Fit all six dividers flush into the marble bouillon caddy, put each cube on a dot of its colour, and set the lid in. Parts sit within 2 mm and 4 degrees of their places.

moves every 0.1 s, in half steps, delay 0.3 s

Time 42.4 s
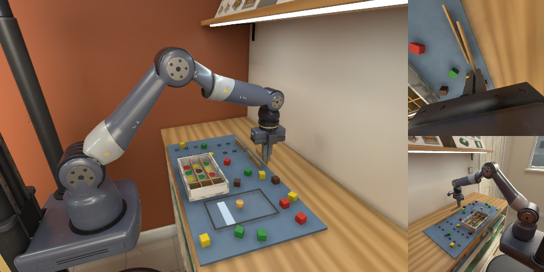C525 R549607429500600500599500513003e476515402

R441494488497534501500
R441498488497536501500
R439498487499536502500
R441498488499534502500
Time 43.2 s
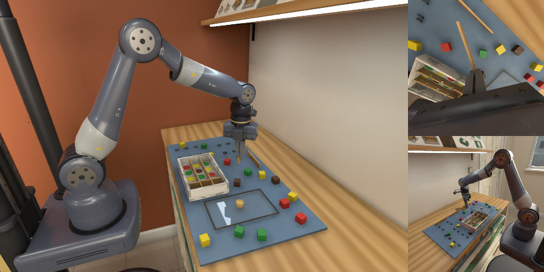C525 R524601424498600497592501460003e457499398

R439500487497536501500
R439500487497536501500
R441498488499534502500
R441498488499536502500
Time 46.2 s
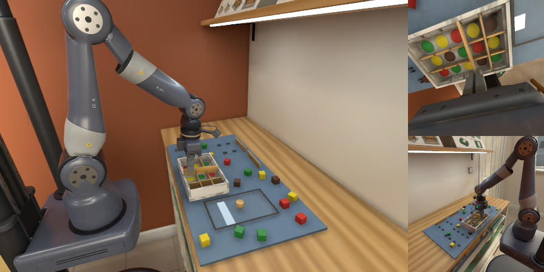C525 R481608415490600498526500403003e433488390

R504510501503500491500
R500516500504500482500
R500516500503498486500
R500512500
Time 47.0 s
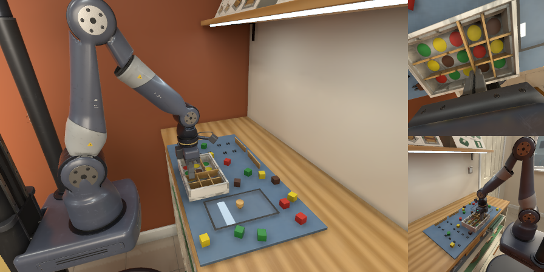C525 R481614415500600500527500404003e435488391

R498504499
hold
hold
R498504499502502501517
hold
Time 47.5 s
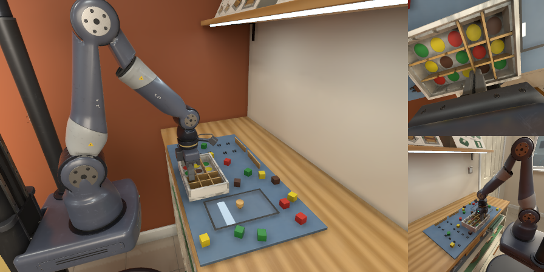C525 R481615415500600500527500404003e436489392

R498504499500500500500
hold
R501498498
R501498498
R501484498
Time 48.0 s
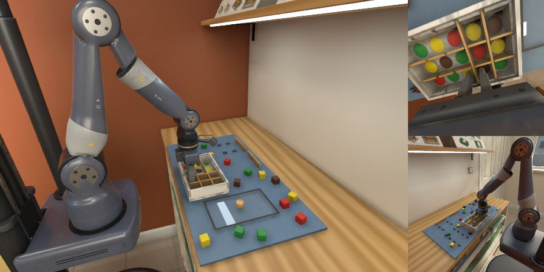C525 R481616415499600500526501404020e437489392

R498458499
R509450505500492500500
R527466514500480500500
R543484522500472500500
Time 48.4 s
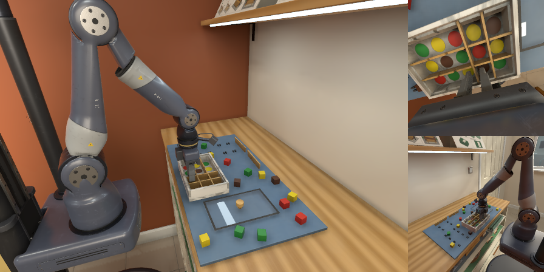C525 R481613415499600500526500404020e436489392

R550494526500466500500
R551498529500464500500
R551500529500464500500
R552500527501462498500
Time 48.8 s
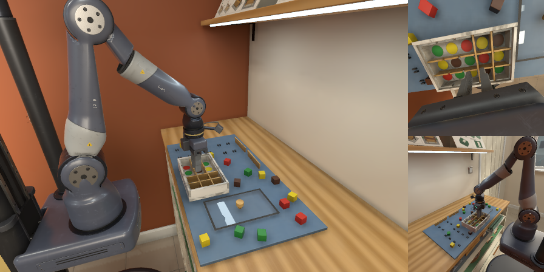C525 R488607419500600500542500409020e434488391

R552500527501462498500
R552500527500464500500
R551500529500464500500
R551498529501464498500
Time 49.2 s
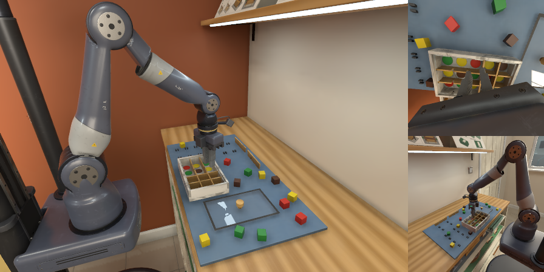C525 R499607425500600500566500425020e442491395

R550498526501464498500
R550500526500464500500
R552500527500462500500
R551500529502464501500
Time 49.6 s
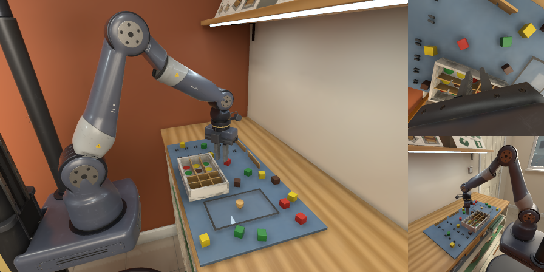C525 R511607432500600500584500446020e451496400

R551498529503464499500
R552498527501464498500
R550498526500464500500
R552500527500462500500
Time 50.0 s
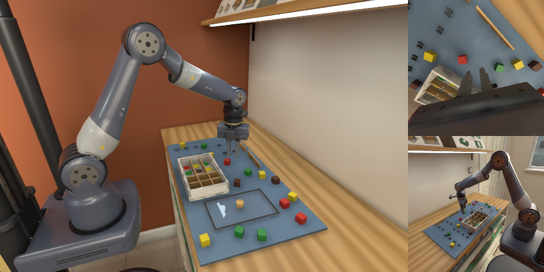C525 R522607438499600500596501471020e459502404

R550500526501464498500
R550498528501464498500
R548498527501466498500
R536504519500474500500
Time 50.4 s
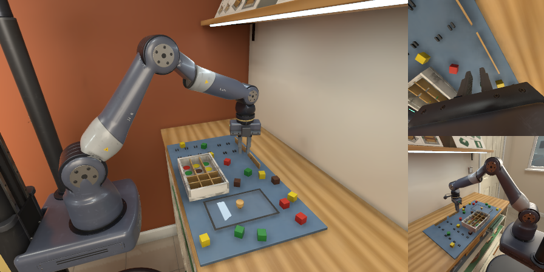C525 R534607445499600500600501499020e466509408

R516514508500488500500
R504514501
R499506497
hold
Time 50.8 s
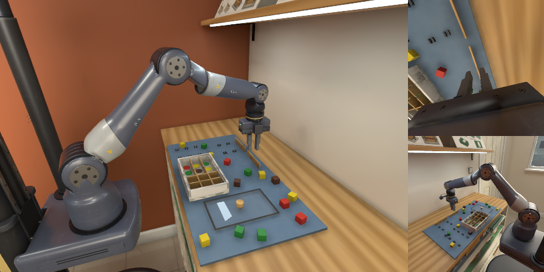C525 R543608450499600500598501521020e473517412

hold
hold
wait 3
R497496497
hold
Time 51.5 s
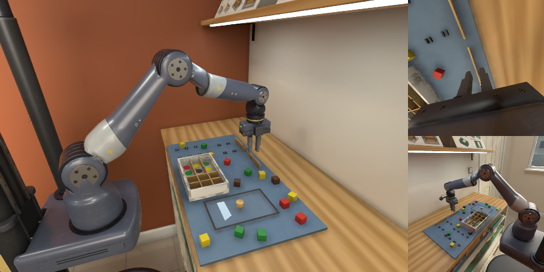C525 R543610450500600500598500521020e474518413

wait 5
R498518499
R498536499
R496536499
R497526497
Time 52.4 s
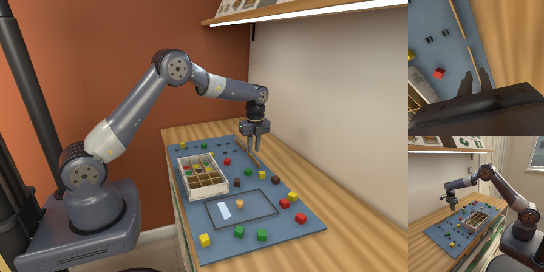C525 R543609450500600500598500521020e474518412

R497514497
R499506497
R498502499
hold
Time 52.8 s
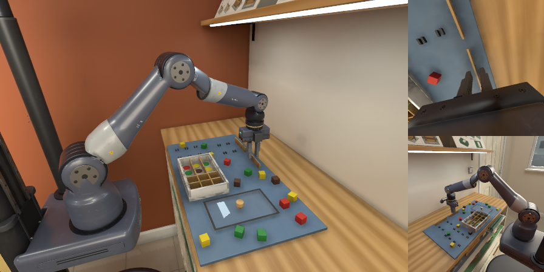C525 R542617450499600500598501521020e476521413

hold
hold
R499498497501500498480
hold
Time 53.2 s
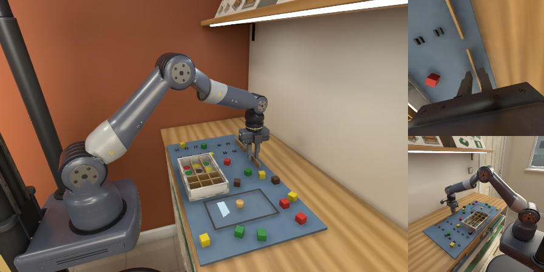C525 R542618450500600500598500521020e476521414

hold
hold
hold
hold
R497482497
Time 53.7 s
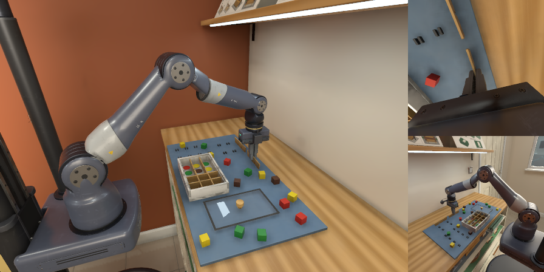C525 R542618450500600500598500521004e476521414

R493456495500504500500
R482440492500514500500
R465442486499526502500
R456452480497534501500
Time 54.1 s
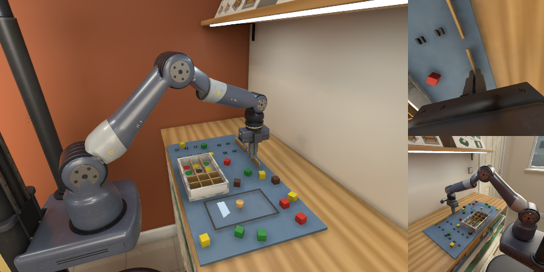C525 R542615449500600500598500521003e475520413

R452468479498538499500
R452482479498538499500
R452488479497538501500
R454492480497538501500
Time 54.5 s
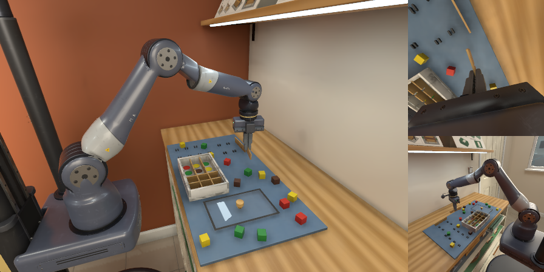C525 R535604446500600499600500500003e468511410

R454496480497538501500
R452498479497536501500
R452500479497536501500
R452498479499538502500
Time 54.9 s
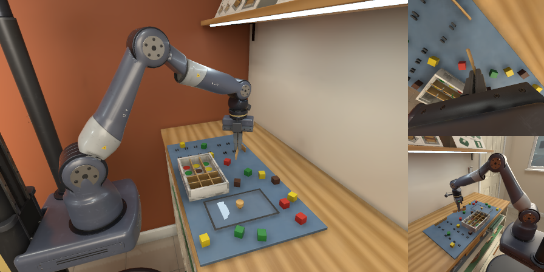C525 R525602442499600497596500471003e461504407

R452498481499538502500
R452498481497536501500
R452498479497536503500
R452498479499538504500
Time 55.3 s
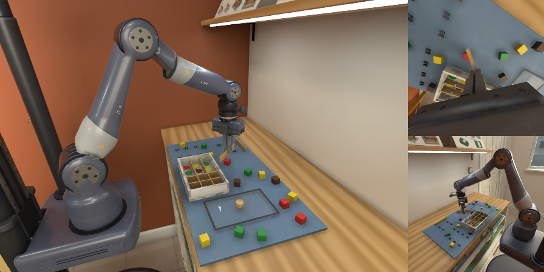C525 R515602438498600497584500445003e455499404

R454500480499538502500
R454500480499538502500
R453500482499536502500
R452502481499536502500
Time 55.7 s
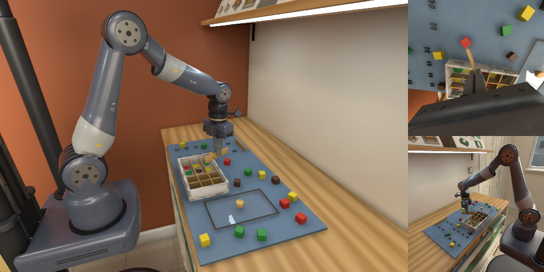C525 R504602434495600496565500424003e448495401

R453504482499536504500
R459506484499532504500
R470510488499524502500
R482508492500514500500
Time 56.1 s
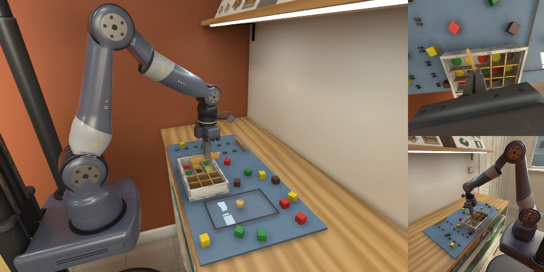C525 R494603430493600497541500409003e442492398

hold
R499500497
hold
hold
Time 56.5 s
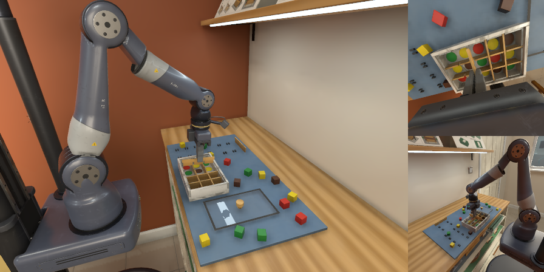C525 R489605428491600498526500404003e439490396

hold
hold
R500500500
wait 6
R501512498
R501526498
R500528500
R498522499
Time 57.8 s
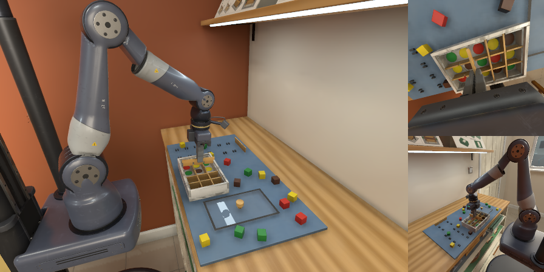C525 R489605428491600498527500404003e439491396

R501514498
R504506499
R504504501503500492500
R502508501506500483500
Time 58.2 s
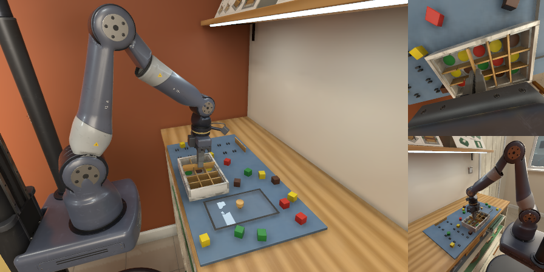C525 R489611428491600498527500404003e443492398

R502510501505500487500
R501510498
R501510498
R498510499
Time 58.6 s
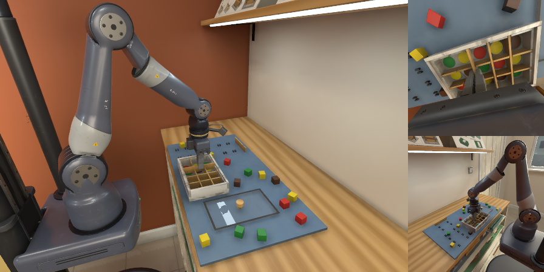C525 R489613428498600500527501404003e442492398

R498510499
R499510497
hold
R501502498500500500500
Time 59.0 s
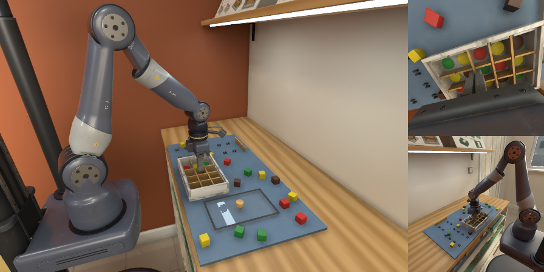C525 R489615428499600500526500404003e442492398

hold
hold
R498502499500500500517
hold
hold
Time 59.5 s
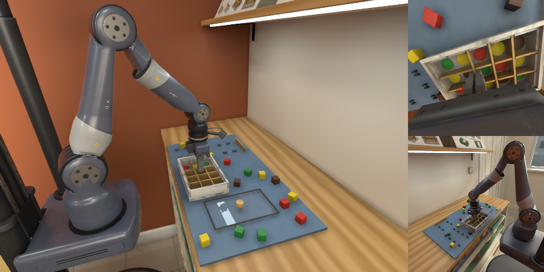C525 R489615428499600500526500404003e443492399

hold
R501484498
R501458498
R506450506500508500500
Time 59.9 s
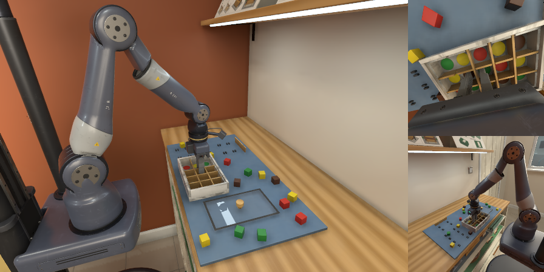C525 R489616428499600500526500404020e443493399

R519466524500520500500
R532484537500530500500
R537494540500536500500
R537498540500536500500
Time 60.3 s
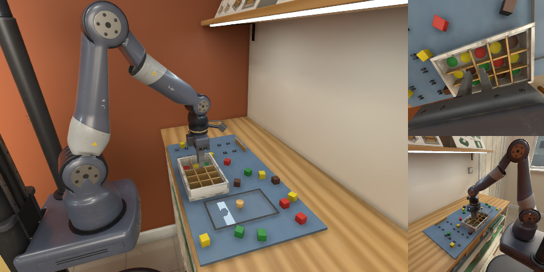C525 R490608429499600500522500402020e439491397

R536500542500536500500
R538500543501538498500
R538500543501538498500
R536498542501536498500
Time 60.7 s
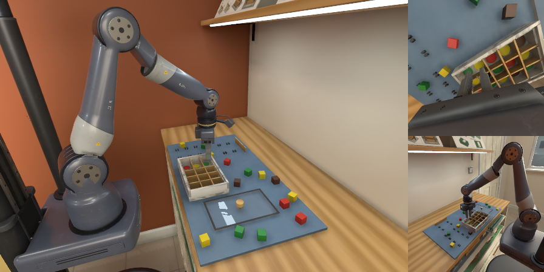C525 R498607439499600500496500400020e444493401

R534498542500536500500
R536500542500536500500
R537500540501536498500
R537498540503538499500
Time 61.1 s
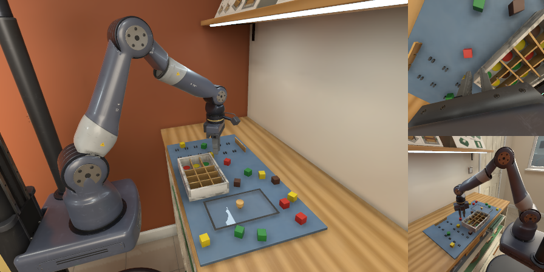C525 R506607449500600500468500405020e450498407

R537498540503536499500
R536500542500536500500
R536500542500536500500
R537498540501536498500
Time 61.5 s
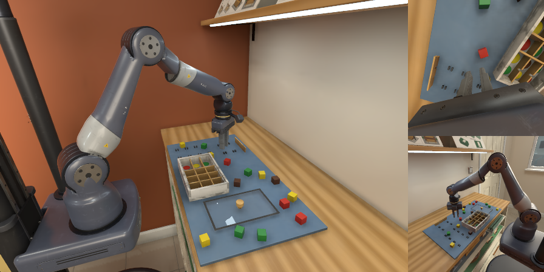C525 R514607458500600500443500418020e456504413

R537498540501536498500
R537500540500536500500
R536500542500538500500
R535502540501536498500
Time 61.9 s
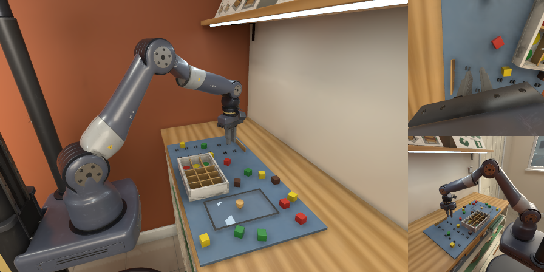C525 R523607468500600500423500437020e462511419

R535504540501534498500
R529506533500530500500
R518510521500520500500
R509508510503510499500
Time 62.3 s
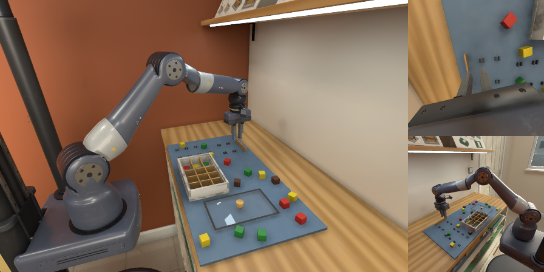C525 R531608477500600499408500460020e468521425

hold
hold
R499498497500500500500
hold
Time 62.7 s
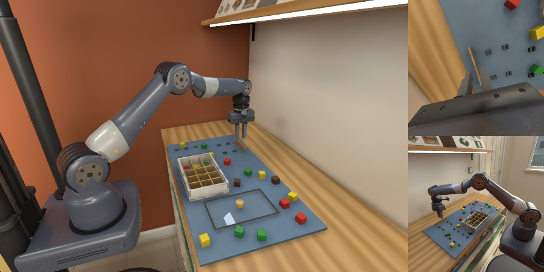C525 R535610482500600500404500473020e472529429

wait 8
R497516497
R497534497
R498534499
R498522499
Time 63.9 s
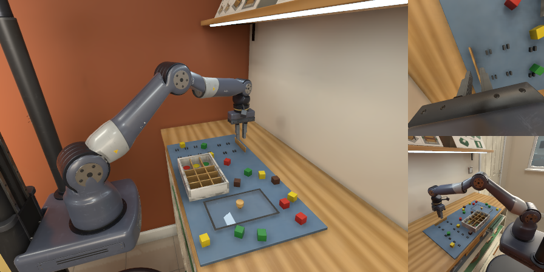C525 R535610482500600500404500473020e472529429

R496512499
R499506497
R499502497
R499500497
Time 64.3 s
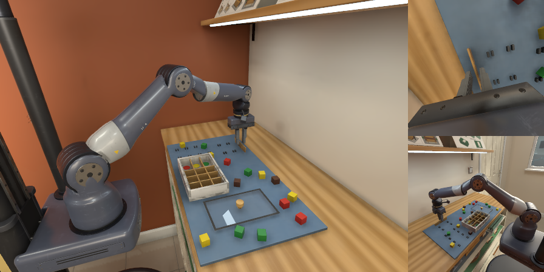C525 R534616482500600500404500473020e473531430

hold
hold
R499498497500502500480
hold
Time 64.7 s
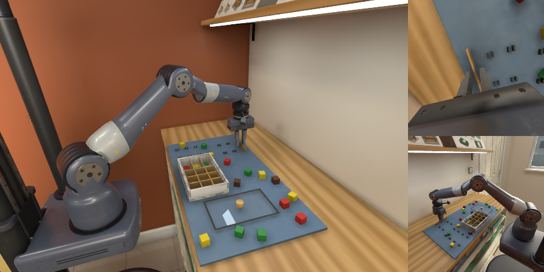C525 R534618482500600500404500473020e473531430

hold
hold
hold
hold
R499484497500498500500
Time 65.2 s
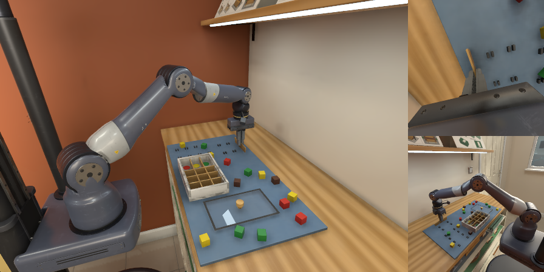C525 R534618482500600500403500474004e473531430

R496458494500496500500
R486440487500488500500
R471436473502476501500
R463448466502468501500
